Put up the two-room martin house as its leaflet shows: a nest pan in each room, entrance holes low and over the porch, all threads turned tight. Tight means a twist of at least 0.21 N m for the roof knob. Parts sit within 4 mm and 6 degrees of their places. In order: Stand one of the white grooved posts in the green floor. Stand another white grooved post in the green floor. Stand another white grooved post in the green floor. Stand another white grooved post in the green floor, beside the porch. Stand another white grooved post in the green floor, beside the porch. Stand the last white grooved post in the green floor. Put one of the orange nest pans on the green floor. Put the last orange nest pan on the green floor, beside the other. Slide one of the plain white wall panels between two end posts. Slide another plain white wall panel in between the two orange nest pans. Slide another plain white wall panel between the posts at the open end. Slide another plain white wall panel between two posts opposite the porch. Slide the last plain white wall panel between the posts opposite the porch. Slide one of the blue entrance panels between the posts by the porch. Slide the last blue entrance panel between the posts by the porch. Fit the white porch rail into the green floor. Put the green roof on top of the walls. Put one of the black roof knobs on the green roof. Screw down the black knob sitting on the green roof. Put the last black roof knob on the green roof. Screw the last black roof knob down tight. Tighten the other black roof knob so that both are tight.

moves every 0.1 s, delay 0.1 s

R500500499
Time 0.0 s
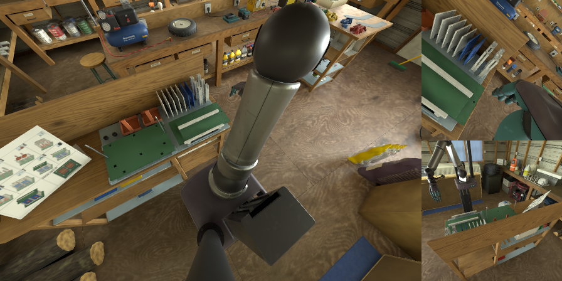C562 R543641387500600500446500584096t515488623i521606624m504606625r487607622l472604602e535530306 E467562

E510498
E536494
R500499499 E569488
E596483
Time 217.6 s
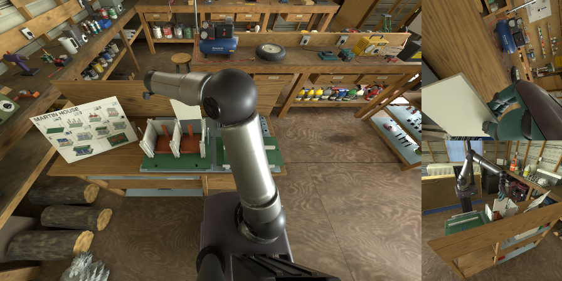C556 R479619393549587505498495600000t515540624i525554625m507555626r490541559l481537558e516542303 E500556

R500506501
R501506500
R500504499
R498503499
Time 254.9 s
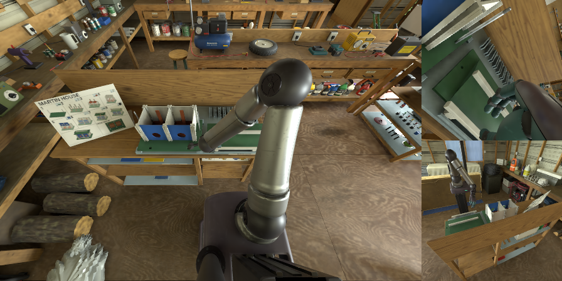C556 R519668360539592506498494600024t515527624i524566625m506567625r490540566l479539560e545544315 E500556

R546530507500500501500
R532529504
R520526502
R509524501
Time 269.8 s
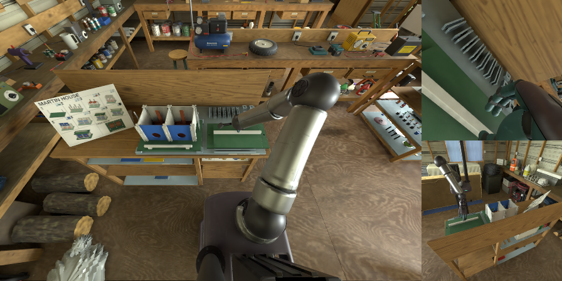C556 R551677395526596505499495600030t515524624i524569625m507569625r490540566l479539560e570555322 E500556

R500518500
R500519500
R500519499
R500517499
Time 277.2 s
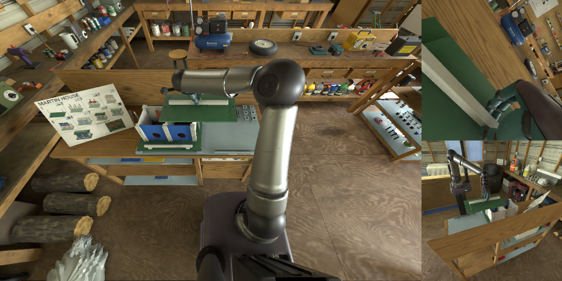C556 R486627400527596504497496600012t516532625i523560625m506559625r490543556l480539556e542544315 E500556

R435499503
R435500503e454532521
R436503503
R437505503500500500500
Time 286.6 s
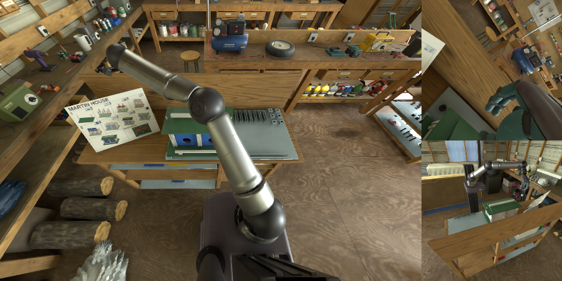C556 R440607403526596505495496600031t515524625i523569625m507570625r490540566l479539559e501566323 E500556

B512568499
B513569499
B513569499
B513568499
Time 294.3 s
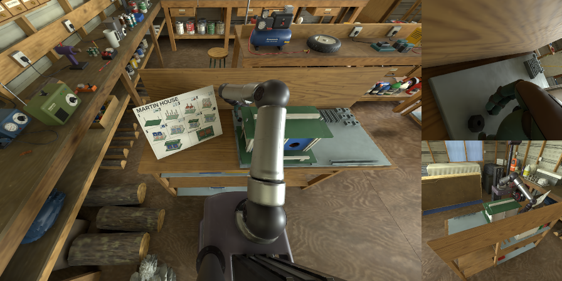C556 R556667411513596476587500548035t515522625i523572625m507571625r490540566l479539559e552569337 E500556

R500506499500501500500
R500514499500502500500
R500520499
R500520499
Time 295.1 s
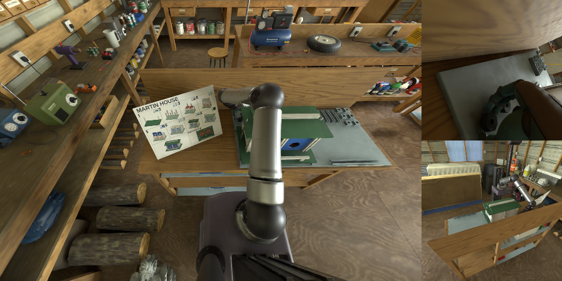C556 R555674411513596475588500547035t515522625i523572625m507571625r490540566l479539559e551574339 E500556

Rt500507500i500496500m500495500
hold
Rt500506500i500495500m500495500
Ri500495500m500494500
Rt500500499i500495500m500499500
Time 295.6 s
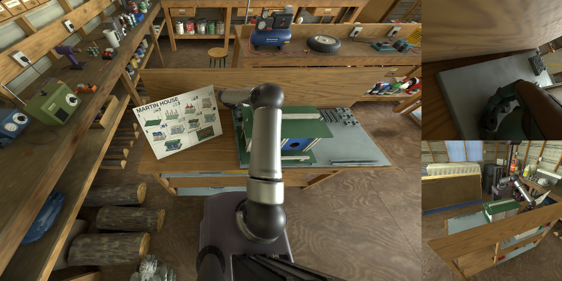C556 R555674411513596475588500547025t515527625i523568625m507567626r490540566l479539559e551574339 E500556

Ri500495500
Ri500494500
Ri500498499m500498499
Rt501508498i500496498m499495498
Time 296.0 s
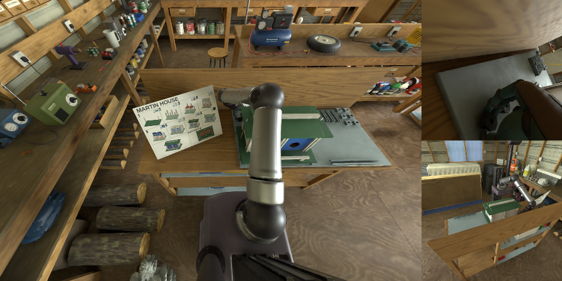C556 R555674412513596476588500547025t515526624i524566626m507567626r490540566l479539559e551574339 E500556

Rt501515497i499494498m499492498r500500497l500500497
Rt501516496i499493498m499493497l501500497
Rt501512498m500494498r500500497
R501495499t500511497r500500497l501501498
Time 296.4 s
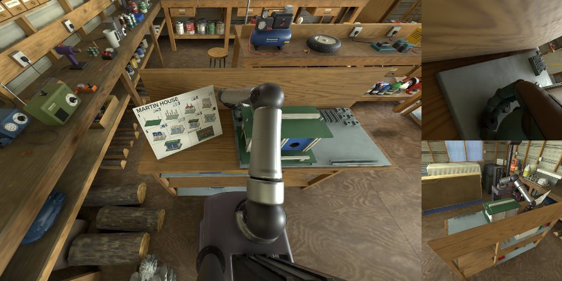C556 R555674411513596475588500547021t515528624i524565625m506565625r490540563l479539557e551574339 E500556

R501487499l500500498
R506475499500498500500i499494499r500500497l500500498
R514465499500494500500r500501497l500500498
R526457499500488500500e520470479
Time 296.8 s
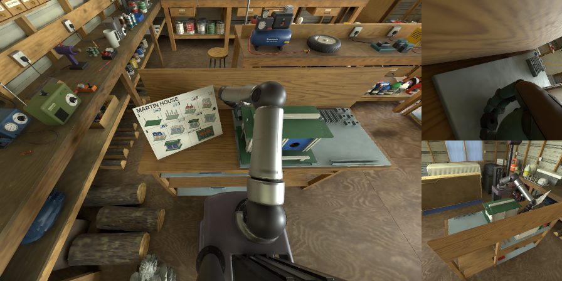C556 R556671411513596475588500547022t515528624i524564625m506565625r490540560l479540555e551572338 E500556

R536454498500483500500r500501498l500501498e527466473
R543453498500479500500e531465468
R546454498500478500500e530467465
R546454499501477500500t501513497m500493498r500501499l500501499e530470464
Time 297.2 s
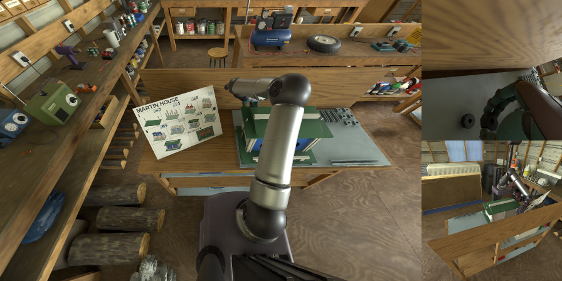C556 R568654411518596479576500565022t515528624i524564626m506565625r490541557l478541552e559560329 E500556

R546454498501477500500t501515496i499493498m500492497
R547454497500477500500t501517495i499492497m500491496r500501499l500501499
R548455494500477500500r499502499
R549458491500477500500
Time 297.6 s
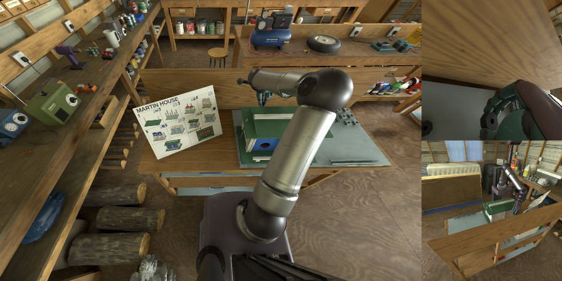C556 R584638411523596485555500583021t515528624i524563625m507565625r490542556l478542551e569550317 E500556

R551460487500477500500m499492497
R552464483500478500500e535492458
R553466479501478500500
R554471474501477500500
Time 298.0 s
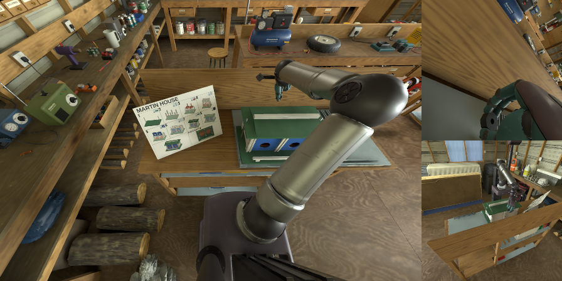C556 R602625407527596491531500595021t515528624i524563625m506565625r490543556l478542551e579545303 E500556

R554475470500477500500
R553482465500477500500
R551487461500477500500e548520451
R550493457500477500500e549526449
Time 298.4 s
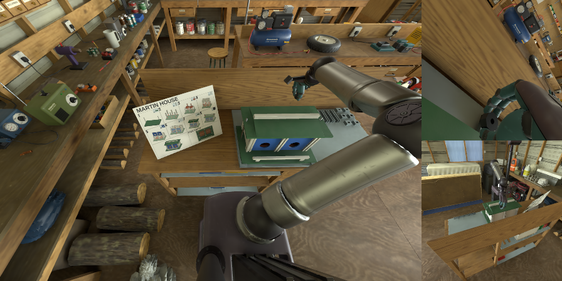C556 R618617399528596498508500600021t515528624i524563625m506565625r490543556l478542551e593546287 E500556

R548498454500477500500
R546502453500477500500
R542503454500478501500
R535505460500482501500
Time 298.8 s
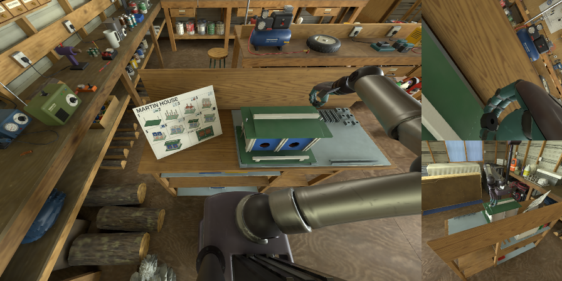C556 R637616382527596507477500597021t515528624i524563625m506565625r490543556l478542551e608555270 E500556

R526508470500487500500
R515509481500492500500
R507506491t500512497i499495499m500494498
hold
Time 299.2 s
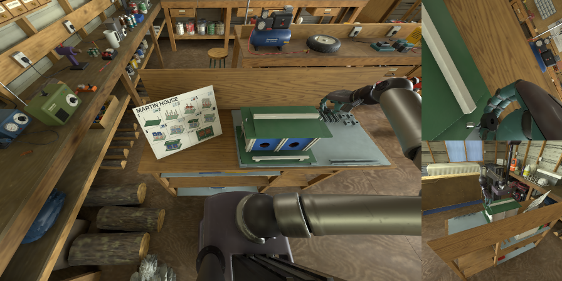C556 R645619373525596511463499593021t515528624i524563625m506565625r490543556l478542551e616565260 E500556

hold
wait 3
R498499499
R497499499
hold
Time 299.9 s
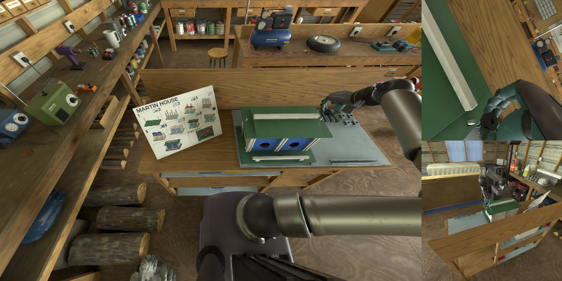C556 R646619372525596511462499592021t515528624i524564625m506565625r490543556l478542551e617566260 E500556

hold
hold
R499506500499500502500
R499513500499500505500
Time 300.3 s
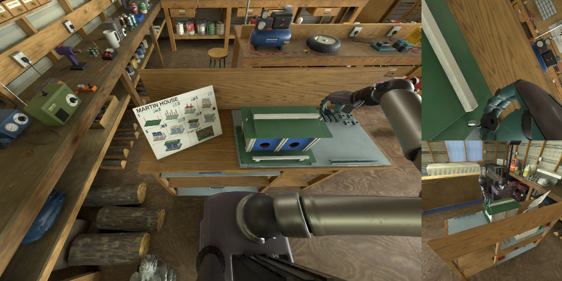C556 R646619372525596511462499592021t515528624i524564625m506565625r490543556l478542551e616566260 E500556

R499517500499500505500
R499515499
R499511499500500501500
R499510498500501501500
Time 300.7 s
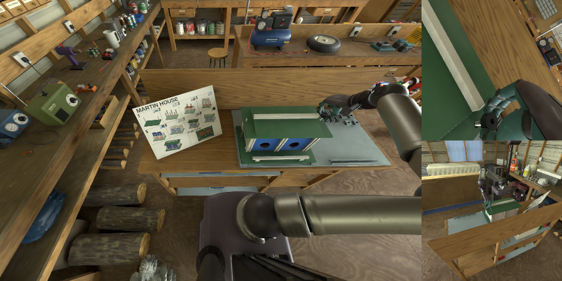C556 R645624373520597510462499592021t515528624i524564625m506565625r490543556l478542551e618568260 E500556

R499508499500505500500
R499507499500509500500
R498505500500514500500e491487499
R499504500500517500500
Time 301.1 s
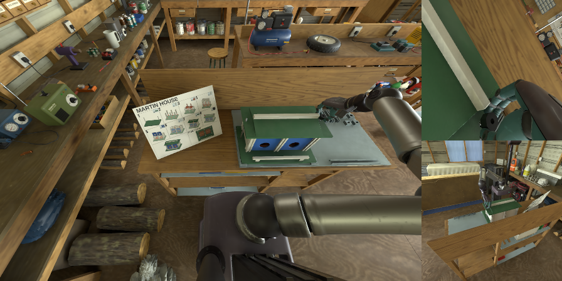C556 R645628373520598509466499594021t515528624i524564625m506565625r490543556l478542551e618568260 E500556

R499502500500518500500t502512496i499494498
R499501499500518500500t502514496i499493498m500492497
R499501499500516500500t503516496m500491497
R499501499500514499500t503517495i498492498
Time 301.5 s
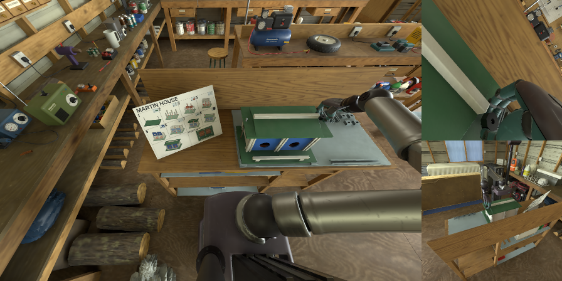C556 R646629373521598504489498599021t514528624i524563625m506566625r490543556l478542551e613561261 E500556

R499501499500509499500
hold
hold
hold
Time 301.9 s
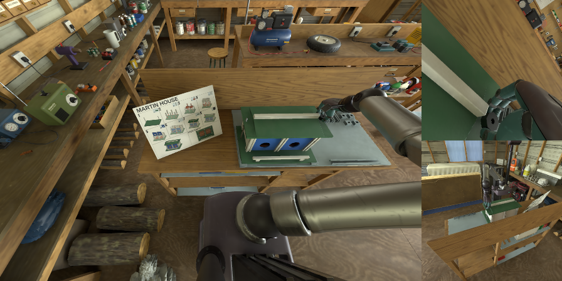C556 R646629373522597502499498600021t515529624i523564625m506566625r490543556l478542551e609556264 E500556

Rt502512497i499494498m500493498
Rt500504499i500498499m500498499
Rt500499500i500501500m500501500
Rt500497500i500503500m500503500
Rt500495500i500505500m500505500
R499500499t500494500i500507500m500505500r500498504l501498503
Rt500496500m500503500r500499504l500499503
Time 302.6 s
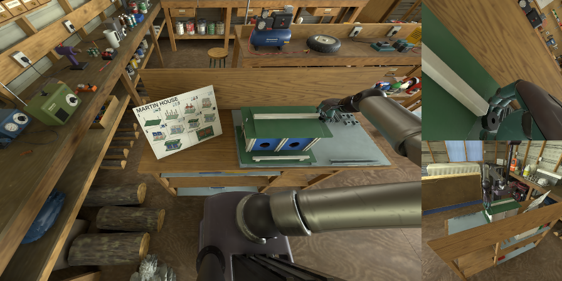C556 R646629373522597502499498600028t514525624i523567625m506569625r490543556l478542551e609556264 E500556

Ri500502500r500498507l501498505
Rt501500500r500500504l500499503
R499498499502498503500r500501503
R500498499503496507500r500500502l500500502
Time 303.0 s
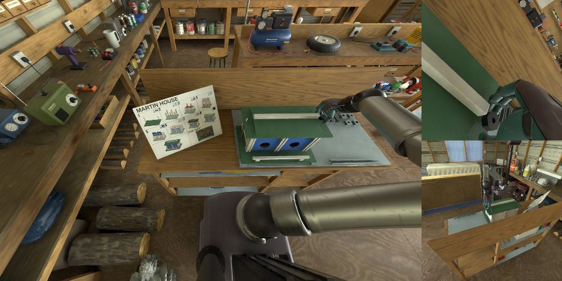C556 R646629373522597502499498600035t515522624i524572625m506572625r490541562l478540556e609556264 E500556

R502497498505493512500r500500502
R503497497506491515500l501500502
R503496497507489516500r500499501
R503496497508489517500l501500501
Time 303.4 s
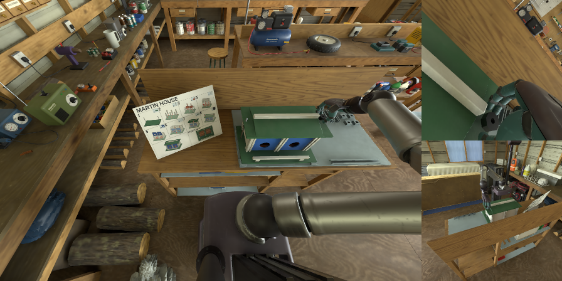C556 R646628373511599508493493600035t515522624i524572625m506572625r490541565l478539558e615564260 E500556

R503496498508489517500r500499501
R503496497508489517500
R502497498507491515500
R501498499505493512500
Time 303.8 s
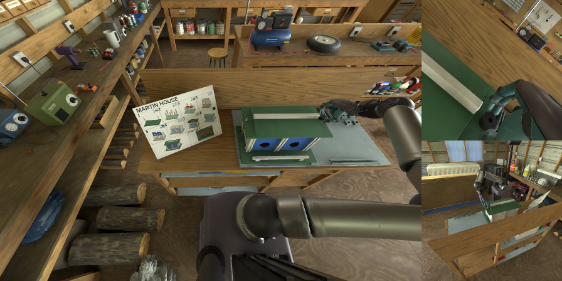C556 R646627372489598517482481597035t515522624i524572625m506572625r490540566l479539559e623578258 E500556

R500499499503496507500
R499499499
R498499499501499501500
hold
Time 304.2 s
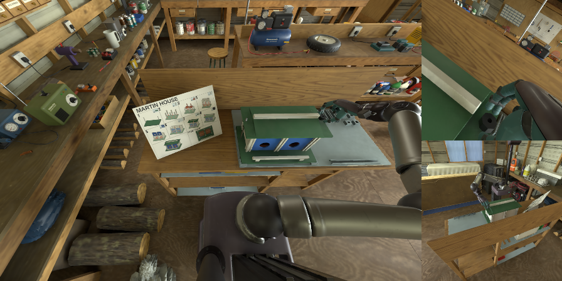C556 R646627372477595520478475594035t515522624i524572625m506572625r490540566l479539559e626585258 E500556

hold
R498499503
R496499505
R488499507
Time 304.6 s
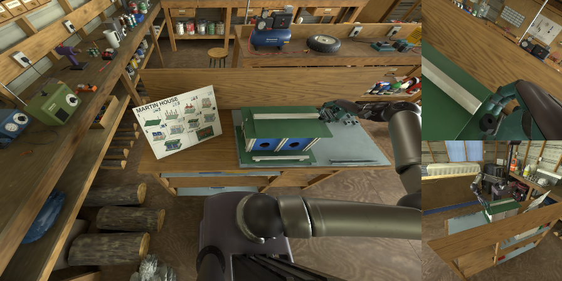C556 R646627372477595521478474594035t515522624i524572625m506572625r490540566l479539559e626585259 E500556

R480499508e499497500
R479499514e500498506
R485499521e501501516
R498500524t500502500
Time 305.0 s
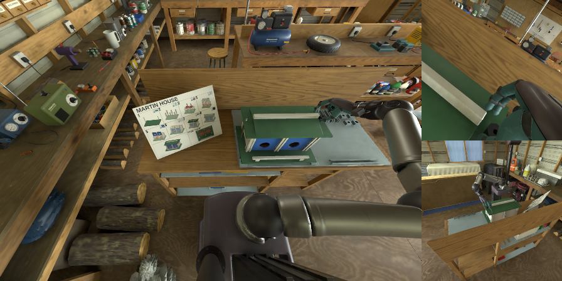C556 R641627376477595521478474594037t515520624i524572625m506572625r490540566l479539559e626585260 E500556

R510501522t499502500
R520500513t498504500
R526501502t493504500
R525501487t492500500
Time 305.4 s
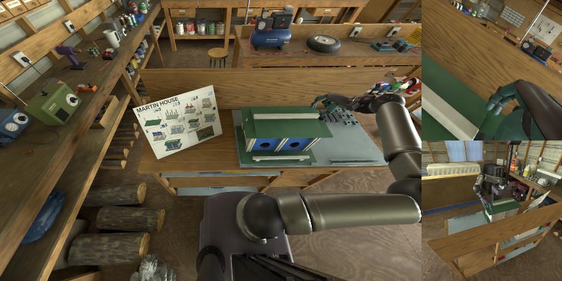C556 R642626383477595521478474594033t521524624i524572625m506572625r490540566l479539559e627586268 E500556

R517502476t491495501
R503502471t493490501
R489502472t498485502
R477501483t502486502
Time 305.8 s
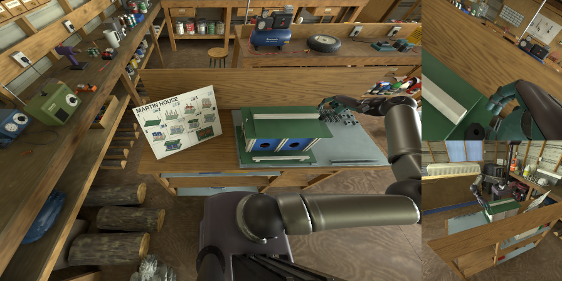C556 R648627379477595521478474594024t511533623i524572625m506572625r490540566l479539559e627587265 E500556

R472500496t507489502
R476500511t509496501
R485500520t507500500
R498500523t504504500
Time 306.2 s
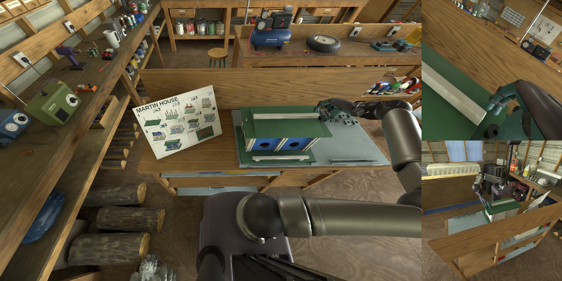C556 R641627376477595521478474594042t513515625i524572625m506572625r490540566l479539559e626584260 E500556

R511499521t500505500e503510526
R520499512t498508499
R526499502t493509499
R525501487
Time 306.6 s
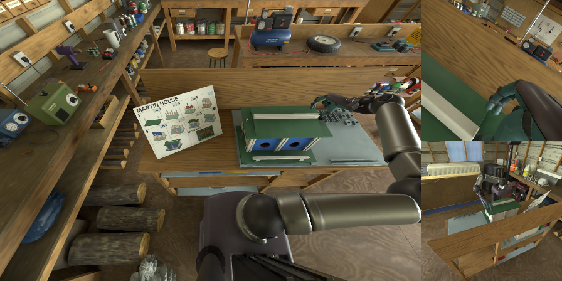C556 R641627383476595521478474594041t523516625i524572625m506572625r490540566l479539559e627586268 E500556

R518502476t489497500
R504502471t491491501
R490502472t494485502
R477502483t500482503
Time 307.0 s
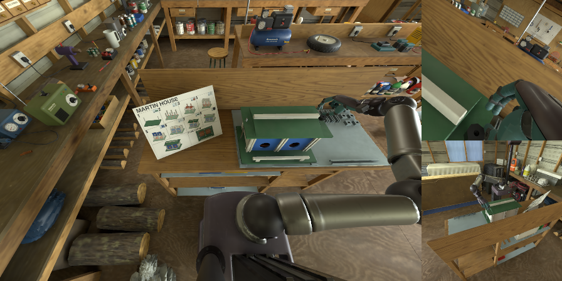C556 R649627378477595521479474594022t510535621i524572625m506572625r490540566l479539559e627587265 E500556

R471501495t505486502
R475500510t509493502
R483500520t510499501
R498500524t507502501
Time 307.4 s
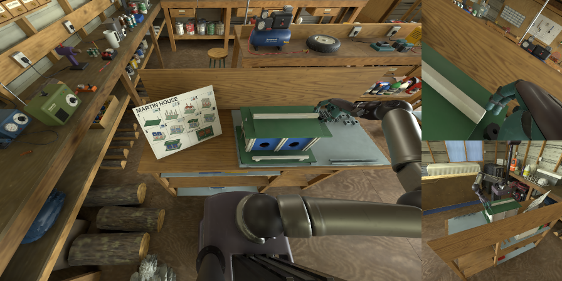C556 R642627375477595521478474594043t508514624i524572625m506572625r490540566l479539559e626585260 E500556

R511500522t504505500
R521500512t501506500
R525500501t495507499
R524500487t493504500e503509498
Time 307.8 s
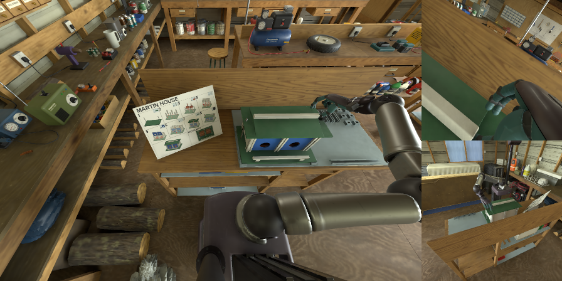C556 R642627383477595520478474594042t524515625i524572625m506572625r490540566l479539559e627586268 E500556

R518501476t491498500e503506485
R504502470t488491501e502501475
R491502471t489483503e500496472
R479503480t494476505e498494476
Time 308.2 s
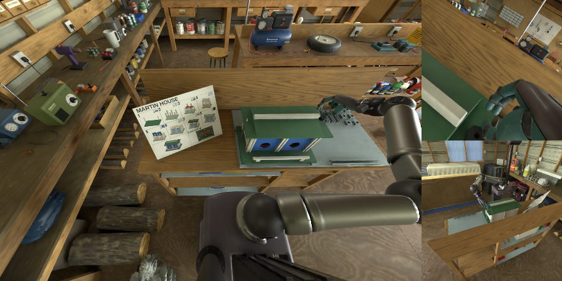C556 R648627379477595521479474594017t515540620i524572625m506572625r490540566l479539559e627587265 E500556

R472503491t501469506e497493484
R473505505t508466507e499496500
R478507516t518465507e501501514
R490509521t527467507
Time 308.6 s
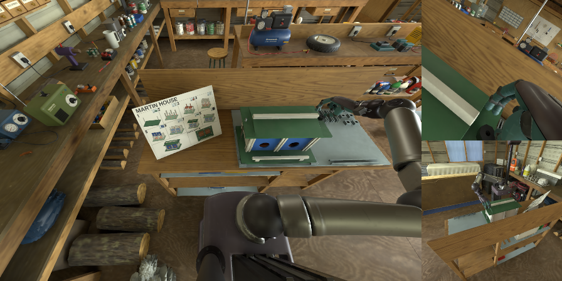C556 R643625376479595522479473594023t492534618i524572625m506572625r490540566l479539559e625584260 E500556

R501512520t534473506
R512514512t538481505
R517516502t534489504
R515516489t532495502
